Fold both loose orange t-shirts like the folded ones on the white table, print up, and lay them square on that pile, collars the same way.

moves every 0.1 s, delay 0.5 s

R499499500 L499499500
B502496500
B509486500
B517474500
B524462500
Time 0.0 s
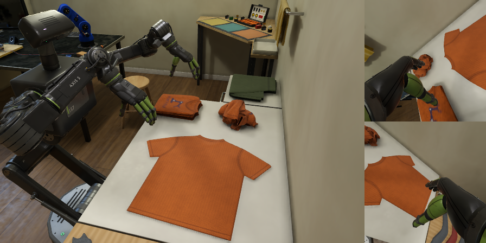C535 R458619438500600500597500474096t515488623i521606624m504606625r487607622l472604602e393598386 L499624529501600500404501526096t515512623i521394624m504394625r487393622l472396602e451613597

B528454499
B531451499
B530452500
B526458500
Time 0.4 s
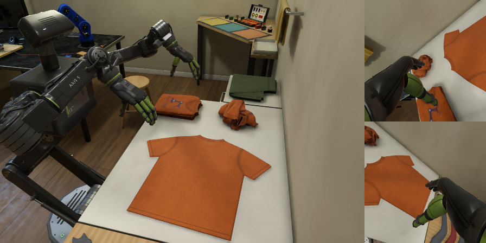C535 R460618434500600499597499474096t515488623i521606624m504606625r487607622l472604602e395598379 L501624524501600499404501526096t515512623i521394624m504394625r487393622l472396602e453613591

B520468500
B512481500
hold
hold
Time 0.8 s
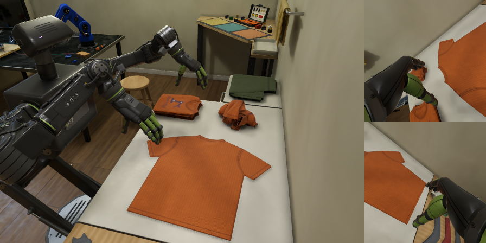C535 R467619408500600500597500474096t515488623i521606624m504606625r487607622l472604602e402598357 L508624498501600500404500527096t515512623i521394624m504394625r487393622l472396602e460613568

hold
hold
hold
hold
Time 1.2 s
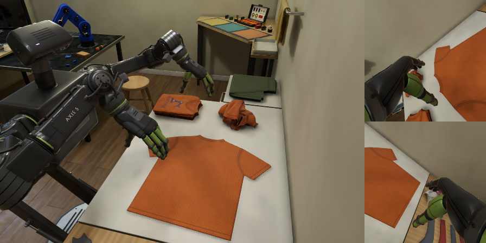C535 R470619397500600500597500474096t515488623i521606624m504606625r487607622l472604602e405598346 L511624488501600501404500526096t515512623i521394624m504394625r487393622l472396602e462613558

hold
hold
hold
hold
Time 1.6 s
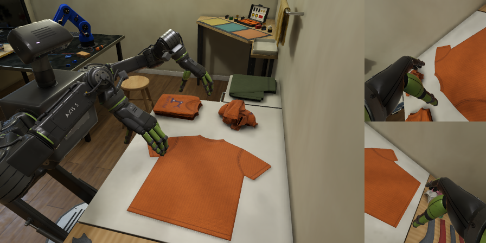C535 R470619399500600500597500474096t515488623i521606624m504606625r487607622l472604602e405598346 L511624490501600500404501527096t515512623i521394624m504394625r487393622l472396602e462613558

R498500500500498500500t500501500i500499500m500499500r500499500 L495500499500502500500t500499500i500501500m500501500r500501500
R497502501500495500500i500499500m500499500r500498500l500498501 L490501499500504500500m500501500r500503500l500502501
R495504502500491500500t500508502i500496501m500497500r500498500 L483503499500507500500t500492502i500504501m500503500
R493505503500488500500t500503501m500496500r500496500l500497502 L478505499500510500500t500497501m500504500r500504500l500503502
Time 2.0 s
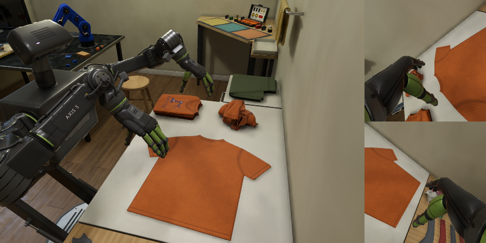C535 R470619399500600500597500474096t515488623i521606624m504606625r487607622l472604602e405598346 L511624489501600500404501526096t515512623i521394624m504394625r487393622l472396602e463613558

R492508503500486500500r500497500 L475508498500512500500t500498501
R492510504500485500500t500502500i500497500m500496500r500496500 L473510498500513500500t500498500i500504500m500505500r500504500
R492513504501484500500t500507501i500496501m500499500l500498501 L473512498500513500500t500493501i500504501m500501500l500502501
R492514504501483500500t500504500i500496500m500496500r500496500l500497501 L473513498500513501500t500496500i500504500m500504500r500504500l500503501
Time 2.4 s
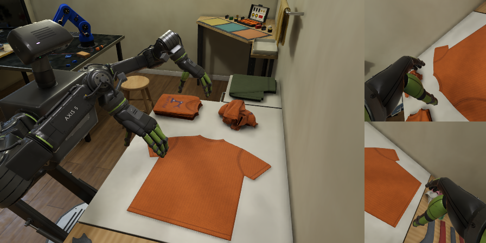C535 R469620399500600500598500479096t515489623i521604624m504606625r488605622l472603603e404598346 L508624489501600500405501530096t515511623i521396624m504395625r488395622l472397603e462614559

R492516503500483500500t500507501i500496501l500497501 L474515498500514501500t500493501i500504501r500503500l500503502
R492518503500484499500t500518501i500490501m500494500r500495500l500497502 L475516498500514500500t500482501i500510501m500507500r500505500l500504502
R492519503501484500500t500502500i500499500m500499500 L476517499500513500500t500498500i500501500m500501500
R492520503501484500500t500511500i500495500m500496500r500495500l500496502 L477518499499513501500t500489500i500505500m500504500r500505500l500504502
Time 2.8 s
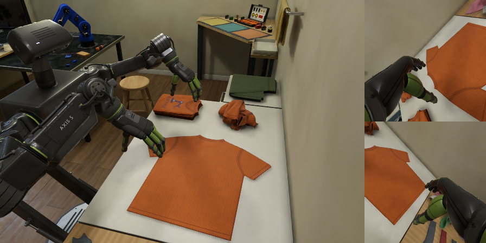C535 R467624401500600499600500500091t515494625i521600625m504601625r488601622l472601604e401603343 L498629488501600500412501547090t515506625i521401625m504400625r488400622l472399604e459616564

R492521503500484500500t500493499i500501499m500496500r500497500l500499500 L478519498499514501500t500506498i500499499m500504500
R492523503500484500500t500498499i500499499m500495500r500496500l500499501 L479520498500514500500t500503499m500505500r500504500l500504501
R493523502500483500500i500499499m500496500l501497501 L480521499500513500500t500504499i500501499m500504500r500503500
R492524502500483500500t500506500i500497500r500496500l501495502e491512496 L480522499500513501500t500495500i500502500m500502500r500504500l500503501
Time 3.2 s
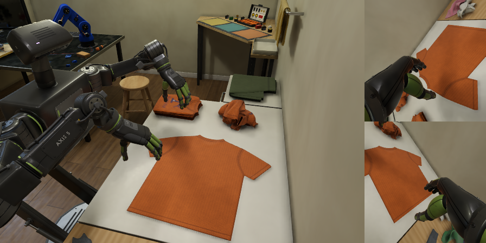C535 R464631402500600500597500525072t515507626i521592627m504596625r488596622l472597606e397609339 L487636488501600500423501564071t515492626i521409627m504405625r488404622l472403606e454620570

R492525502500484500500t501523498i500489500m500493499r500497500e492510497 L481522499500514501500t501479499i500509501m500505500r500503500l500502501
R492525503500484500500t500502500i500495500m500495500r500495500l500495501e493511497 L482522499500514500500t500497500i500505500m500505500r500505500l501504501
R493526503500484500500t500499499m500497500e494511497 L483523499499513500500t500502500i500502500m500505500
R493527502501484500500i500499500m500496501r500495500l499498500 L484524499499513500500t499505500i500502499m500505500r500505500l500505500e489504508
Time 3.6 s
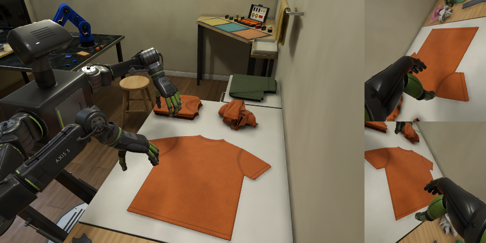C535 R461641403500600500588500547072t515505625i521591626m504592625r488591622l472595607e393615337 L478644487501600500437501578072t515495625i521409626m504409625r488409621l472408608e449624575

R492528501500484500500t500499500l500497500 L485525499500512500500t500498500i500500499m499500500
R493530501500484500500t500503500i500495500m500495500r500495500l500495500 L486527500500512500500t500487499i500505500m500501500r500504500l500503500
R493534502500483500500t500504500i500498500m500499500r500496500l500495500 L487531500500512500500t500499500i500502500m500501500r500504500l500503500
R493536502500483500500t501515498i500493499m500497499r500495500l500495500 L488533500500511500500t501487498i500510499m500507499r500505500l500505500
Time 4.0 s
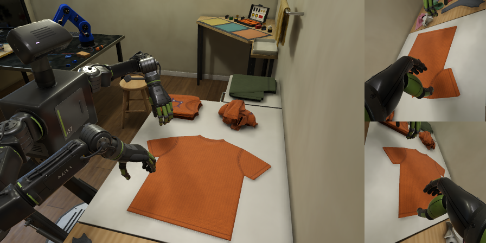C535 R458653405500600500572500570057t515513625i521584625m504586625r488586622l473587609e389622335 L470656486500600500457500590057t515487625i521415626m504415625r488415621l473413609e443628580

R494534502500485500500t500503500i500498500m500499500 L490531499500510500500t500502500i500504500m500505500
R495531501500488500500t501514498i500491499m500494499r500497500l500497500 L492528499500509500500t500501500i500504500m500505500r500503500l500503500
R495524501500491500500t499497501i500498500m500496500r500498500 L494521500499506500500t499501500m500500501
R496516500500493500500t500506500i500496500m500498500 L495515500499504500500t500493499i500503500m500501500
